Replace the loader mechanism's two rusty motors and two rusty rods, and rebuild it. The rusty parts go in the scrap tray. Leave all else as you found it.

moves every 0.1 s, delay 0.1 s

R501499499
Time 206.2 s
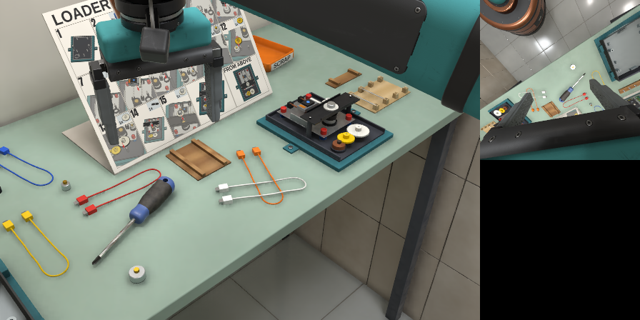C537 R479586376500600500408500461110

B503501496
B512502487
R502499501 B524504474
B536506462
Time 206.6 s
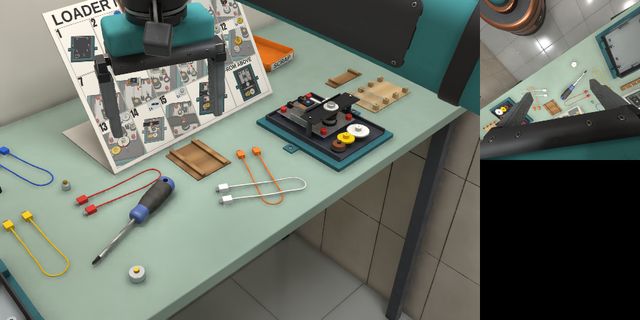C537 R480586381500600500407500464110

R501499501 B546507450
B555508441
B561509433
B566509429
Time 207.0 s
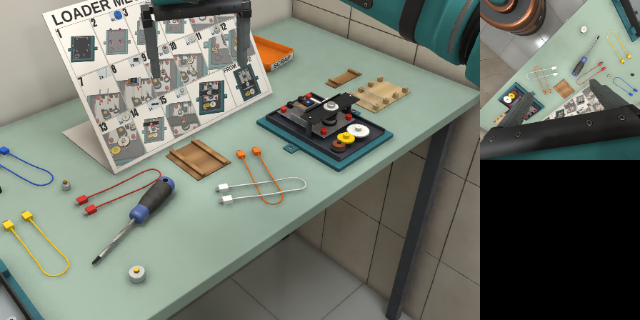C537 R489586419500600500402500478110

B567509427
B567508428
B563508431
B558508437
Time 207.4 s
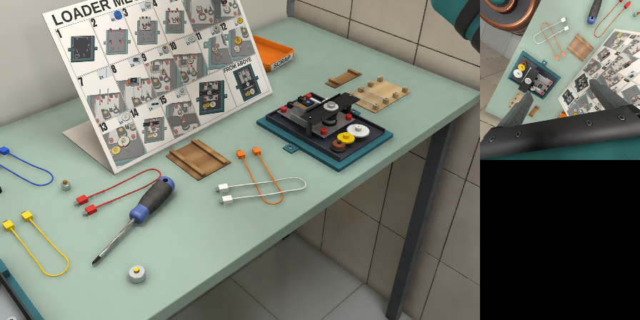C537 R513586472500600500400500501110

B550507445
B541506455
B529505467
B517503481
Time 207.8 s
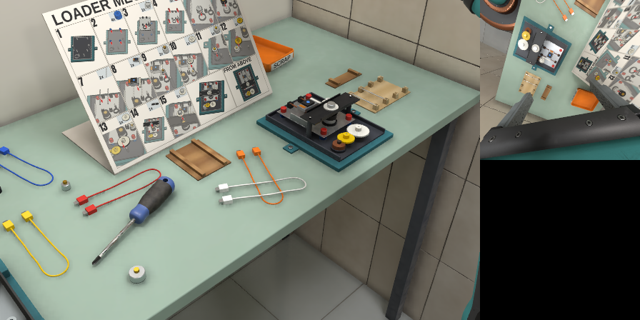C537 R532586497500600500401500514110

hold
hold
hold
hold
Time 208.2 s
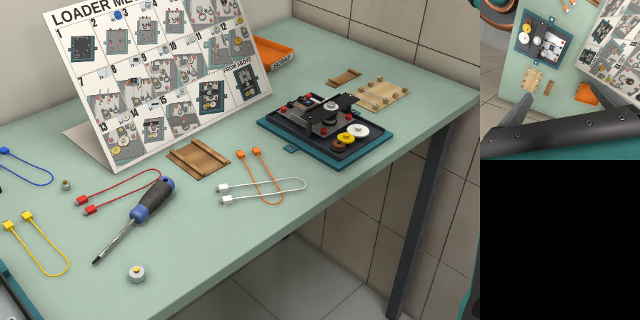C537 R535586501500600500401500516110

R504501490500506500500
R508502478500513500500
R513509462500517500500
R516518453500518500460
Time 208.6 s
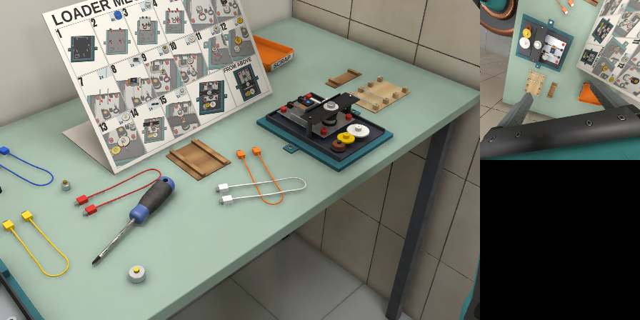C537 R536587496500600500403500525110

R516530451500518500460
R515538453501518500460
R513545459500517500473
R512551465500517500500
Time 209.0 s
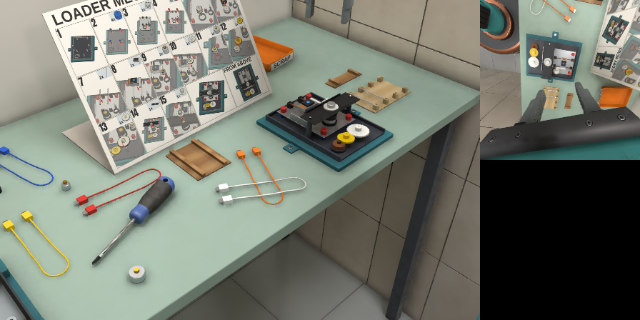C537 R542599480500600500412500547049

R509555473500517500500
R507557479500518500500
R505552486500518500500
R503544492500517500500
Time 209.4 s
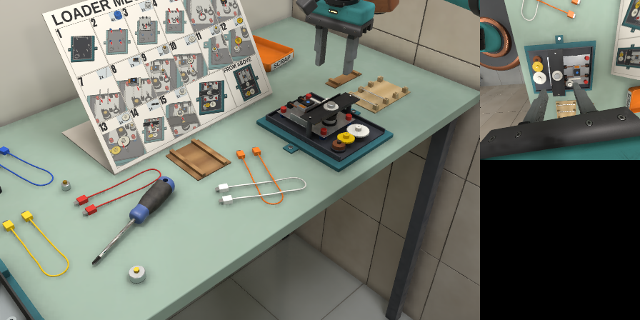C537 R545619471500600500424500565049

R501530496500511500500
R500518498
R500507499
hold
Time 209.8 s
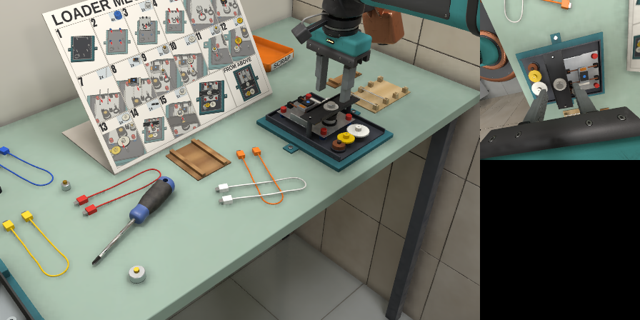C537 R545630469500600500433500574049

R501499499
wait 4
R501497498
hold
hold
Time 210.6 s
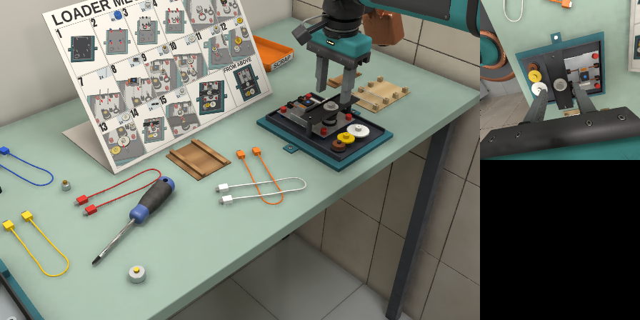C537 R546630469500600500433500574049

R501499499
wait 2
R500506499
R499512500501501500500
R499515500
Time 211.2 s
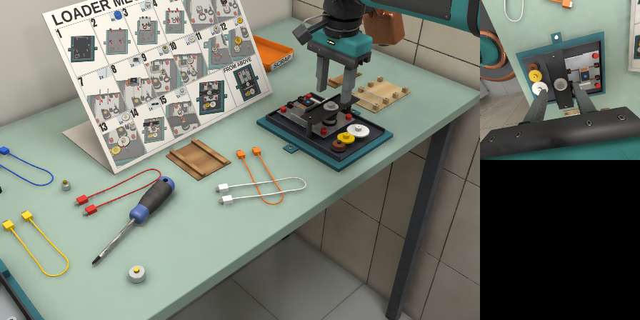C537 R546630469500600500433500574049

R500513499
R501511498
R501509499
R500506500
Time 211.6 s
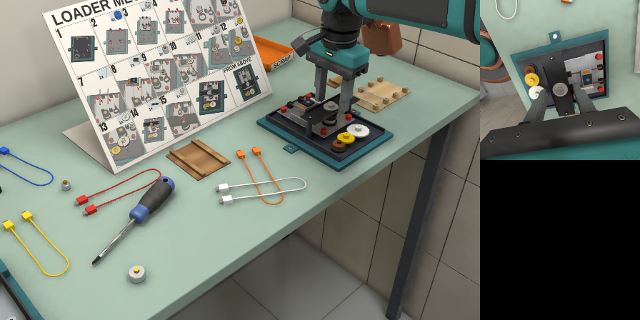C537 R546636469500600500433500575049

R500503499
hold
hold
R501499499500500500460
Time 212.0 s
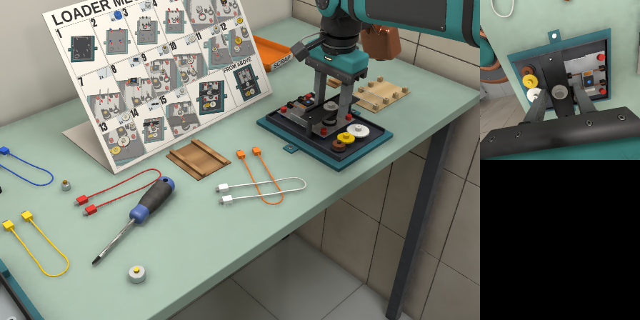C537 R545638469500600500433500575049

R501499499500500500460
R501499499500500500463
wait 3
R500493499
R500488500
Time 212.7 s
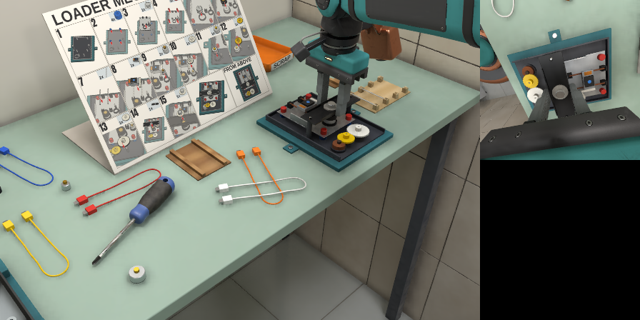C537 R546638469500600500433500575037

R501480502
R504478509
R509479525
R514484542
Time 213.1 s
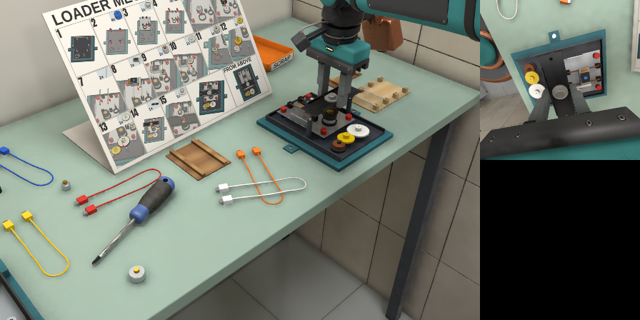C537 R546632470500600501433500575037

R518490556
R520496561
R521502562
R521506562
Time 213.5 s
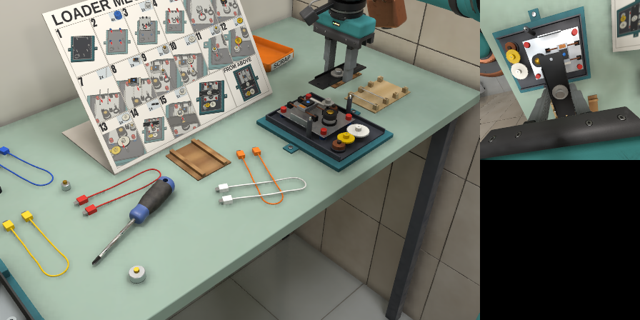C537 R552628491500600500433500575037

R520512562
R520518560
R518527555
R516535547
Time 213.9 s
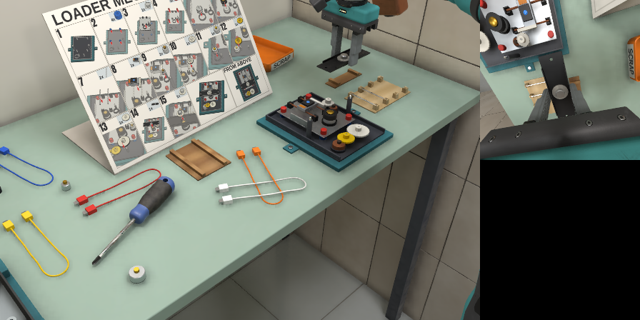C537 R558632511500600500433500575037

R511539532
R507537517
R503526505
R501515500
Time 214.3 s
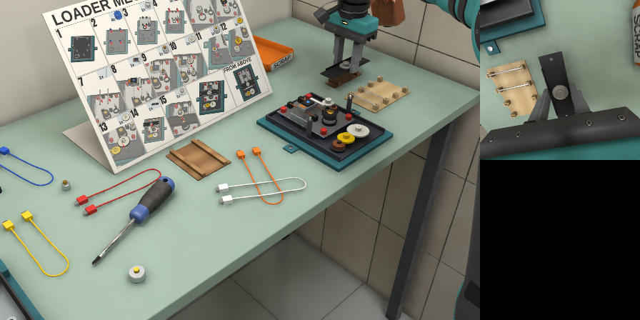C537 R562646525500600500433500575037

hold
R500501499
hold
hold
R500500499500499500514
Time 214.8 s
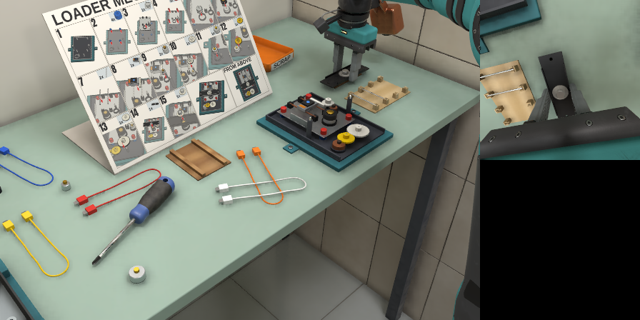C537 R562650525500600500434500575037

R501500499500499500512
R501499499
hold
hold
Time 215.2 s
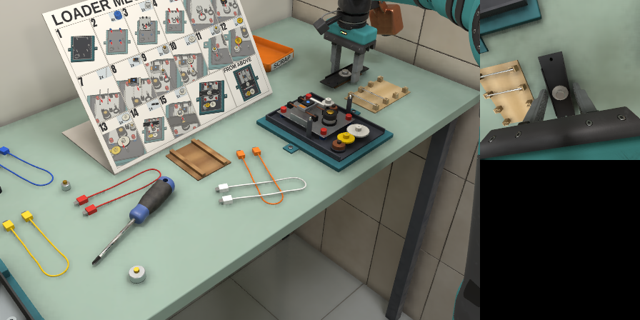C537 R562650525500600500433500574049

hold
R500488499
R500477497
R496464488
R492459476500500500470
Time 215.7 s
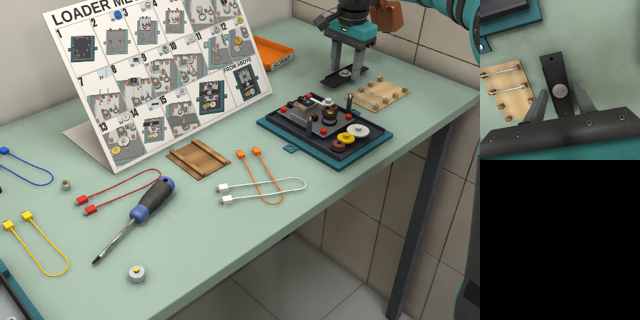C537 R562645525500600500433500574049

R486462461
R482469450
R479480443
R478487440
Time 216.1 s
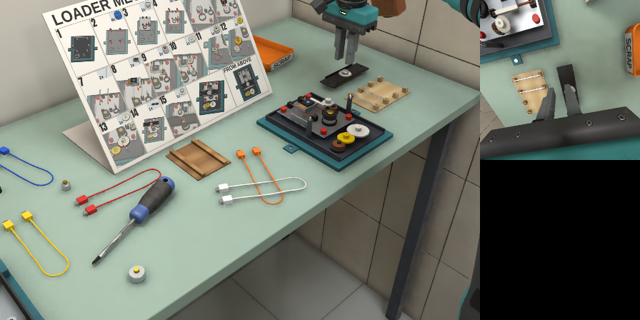C537 R558634514500600501433500574019

R478494439
R478499441
R481506449
R486512461
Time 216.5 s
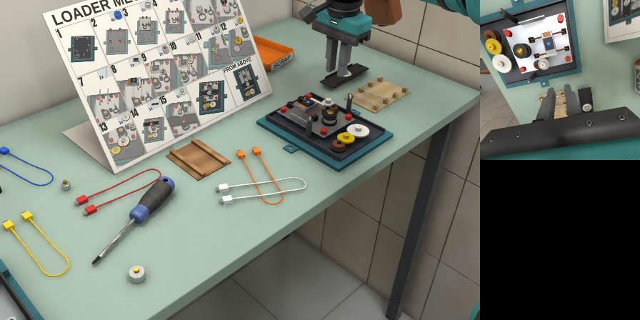C537 R549631490500600501433500574019

R493513477
R497511490
hold
hold
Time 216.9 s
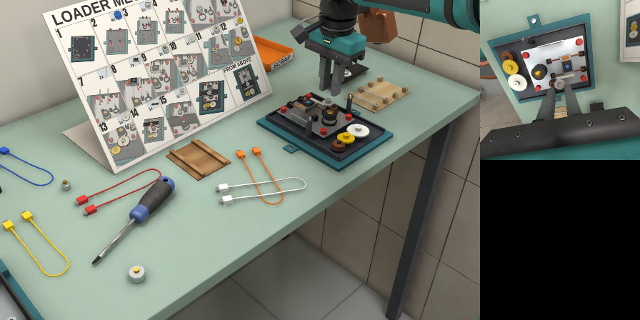C537 R546636482500600501433500574019

hold
hold
R501504499
R501508499
R501511499
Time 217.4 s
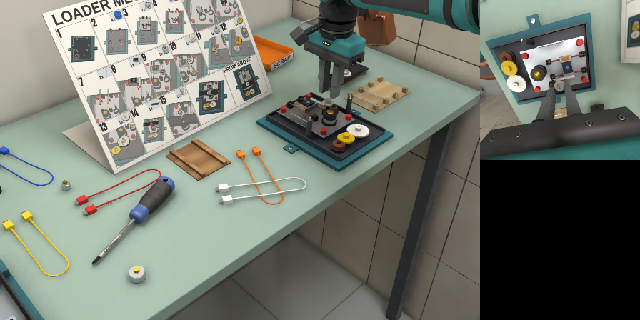C537 R546637482500600500433500574019

R501509499
R501506498500501500500
hold
hold
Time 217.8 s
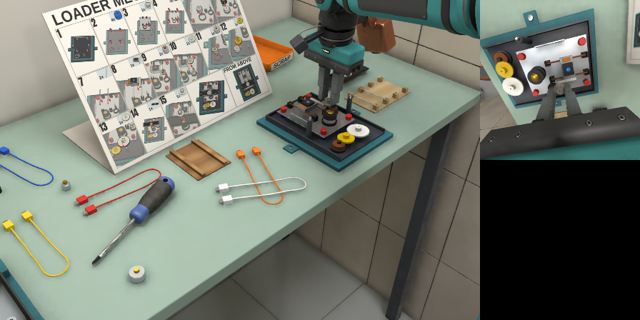C537 R546640482500600500433500574019

hold
R500499500500500500481
hold
hold
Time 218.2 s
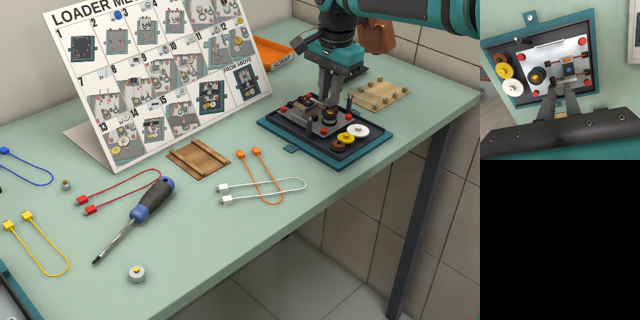C537 R546641482500600500433500575011

hold
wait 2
R501492499
R502484498500498501500
R510476498500492501500
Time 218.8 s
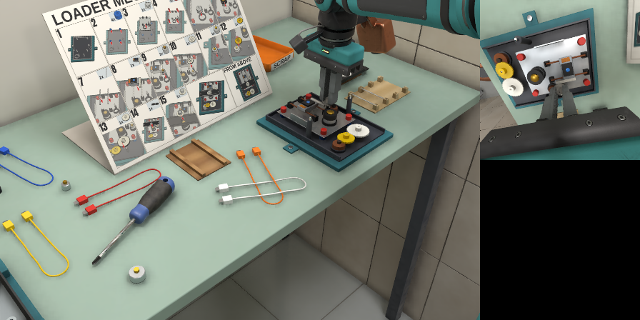C537 R546639482500600500433500574011

R519473497500485500500
R530478497500480500500
R537486496500478500500
R542496496500477500500
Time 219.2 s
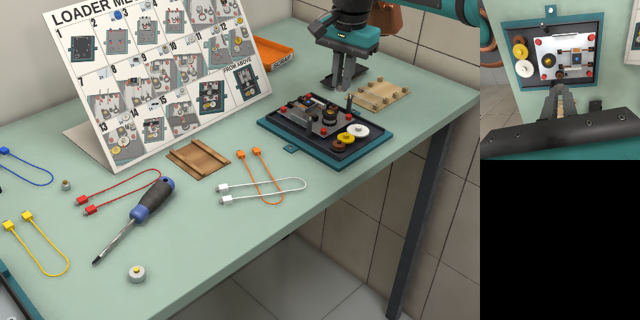C537 R555631481499600500418500558011

R542504496500477500500
R540511496501478499500
R537518497501478499500
R531526497501478499500
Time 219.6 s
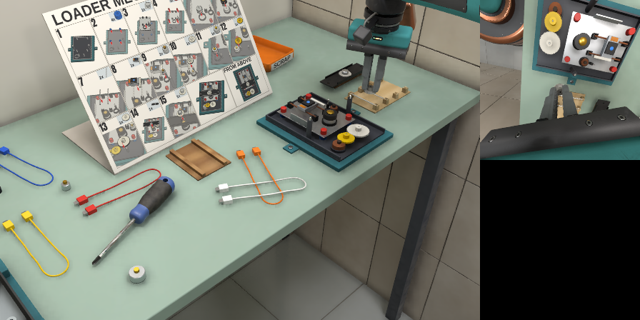C537 R568634481499600500407499536011

R525531498500478500500
R515534498500481500500
R508532498500486500500
R503524499500492500500
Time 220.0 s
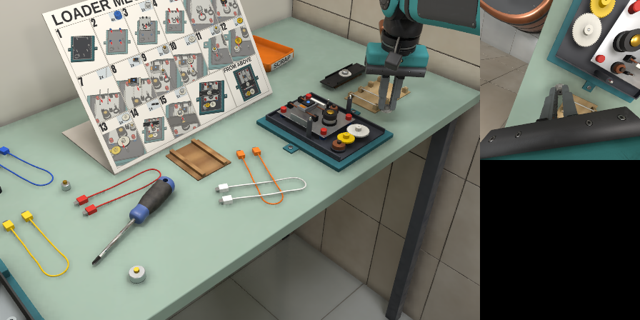C537 R576645480499600500401499510011

R501514499
hold
hold
hold
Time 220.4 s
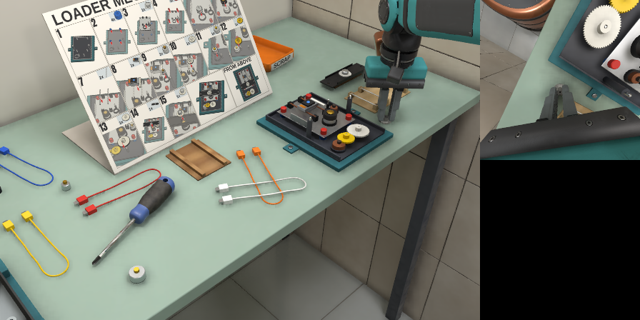C537 R577650480500600500400500505011

R500499499500500500514
R500499499500500500508
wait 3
R501499499
hold
hold
R500499499
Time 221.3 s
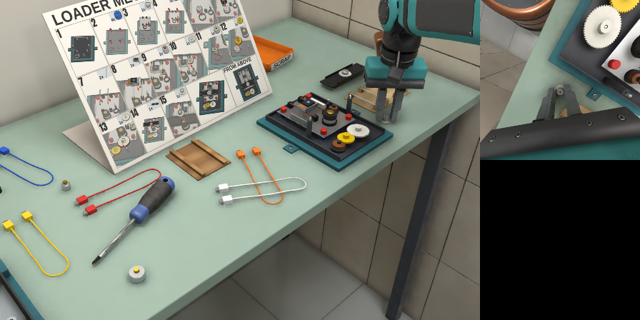C537 R577650480500600500400500506019

hold
R500494499500499500500
R500486499500497500500
R496474499501492500500
R489465499501487500500
R480461499500483500533
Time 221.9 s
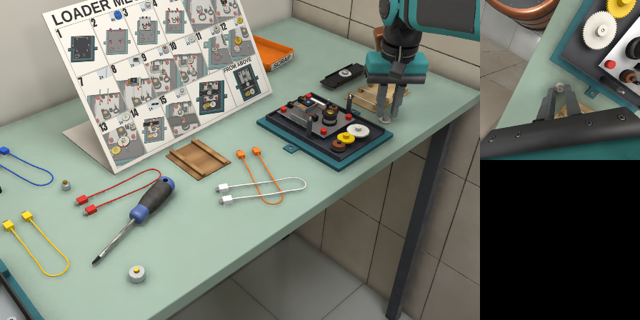C537 R576646480500600500400500502019

R471465500500481500500
R464471500500480500500
R458478500500480500500
R455484499500480500500
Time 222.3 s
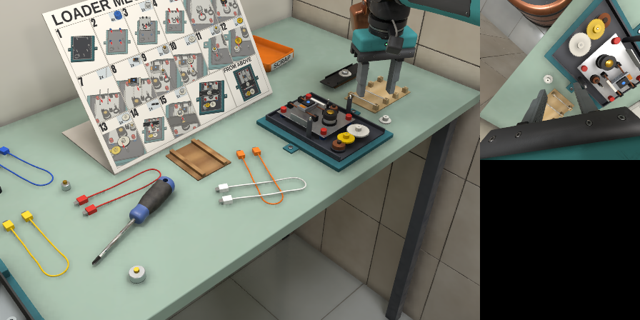C537 R567634480500600500402500479052

R453490500499481501500
R453495500500481501500
R453500499500481501500
R457507499500480501500
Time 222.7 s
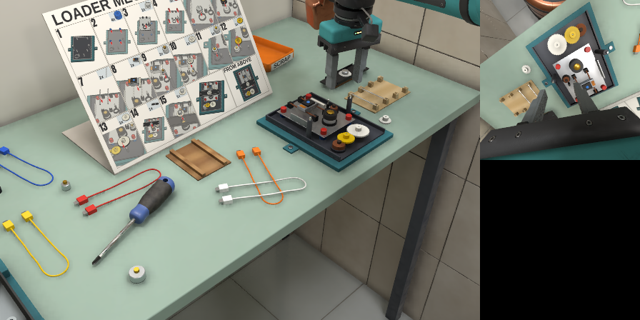C537 R548630480500600500412500453052

R465514499500480501500
R476517500500484501500
R488515499
R497509499
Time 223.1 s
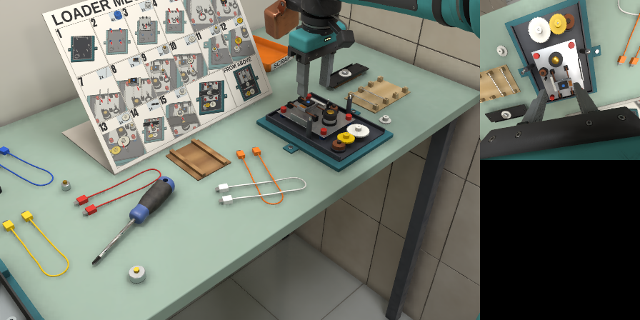C537 R536635480500600500425500434052

R501504499500500500500
R501500499
hold
hold
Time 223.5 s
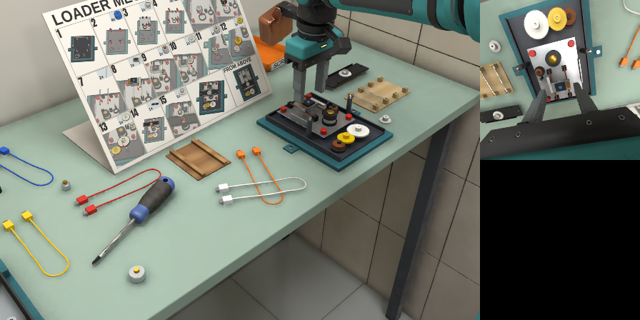C537 R536637480500600500426500433052

hold
R501504499
R501509499
R501514499
R501515499
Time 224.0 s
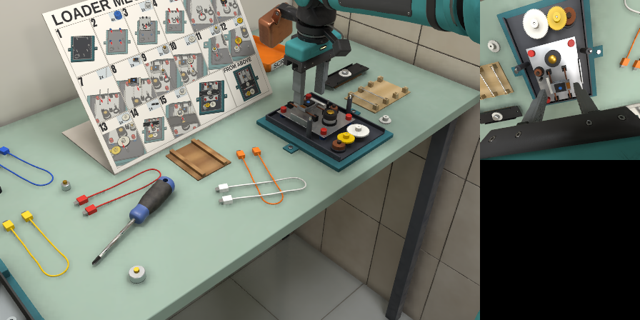C537 R536639480500600500425500433052

R501510499
R501505499
hold
hold
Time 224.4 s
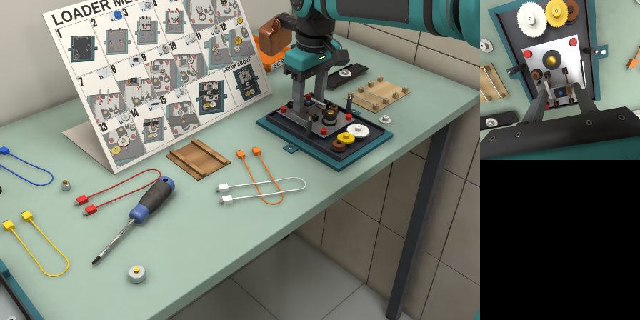C537 R536643480500600500425500433052

R501498499500500501460
R501498499500500501460
R501498499500500500460
R500499499500500500490
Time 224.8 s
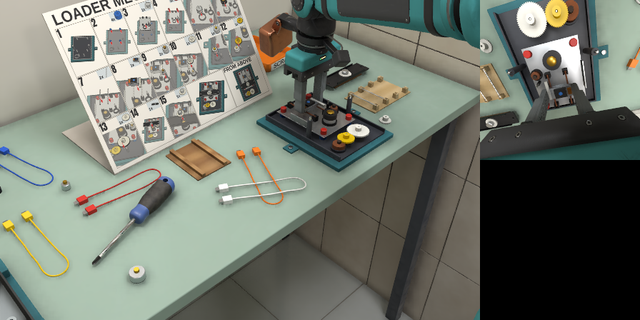C537 R536643480499600500425499433043

R500499499500500500490
R500499499500500500490
hold
hold
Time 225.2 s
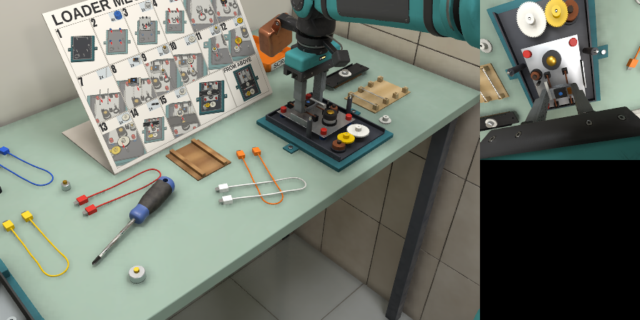C537 R536643480500600500425499433043

hold
hold
R501495499
R501490499
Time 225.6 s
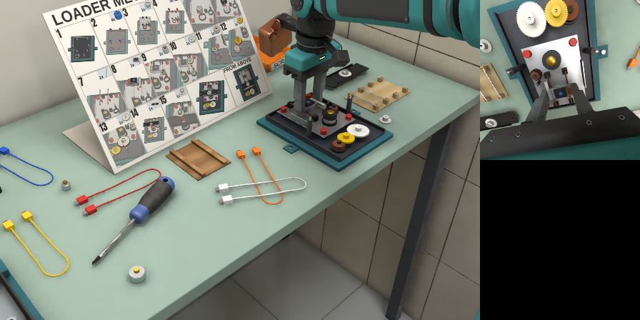C537 R536643480500600500425500433043

R501482499
R503477501
R512477511
R522482524
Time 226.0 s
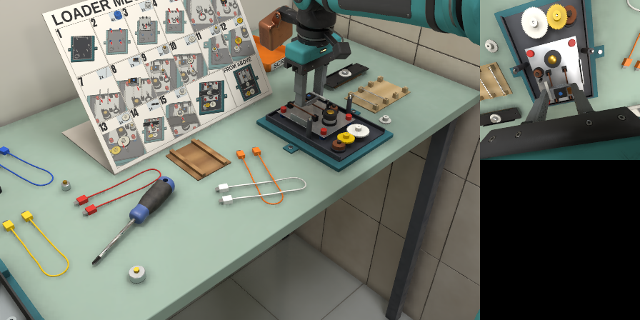C537 R536637481500600500425500433043

R529488540
R530493550
R523498558
R512502562
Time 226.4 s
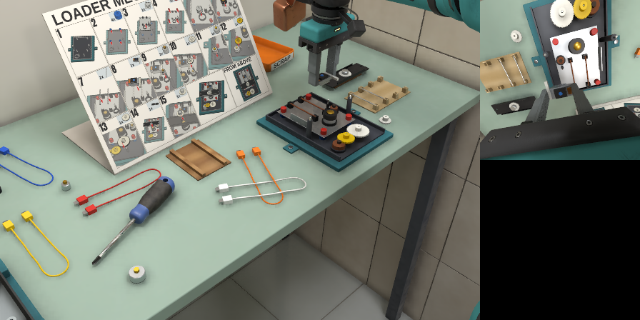C537 R546633495499600499425499433043

R494508561
R479514557
R468522547
R465529537
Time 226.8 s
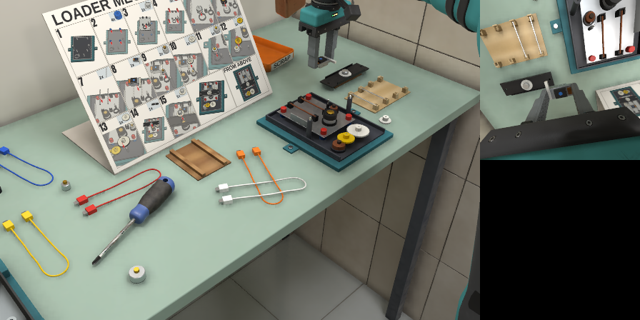C537 R543636517500600499425499433043

R474533523
R486533511
R496524502
R499513499
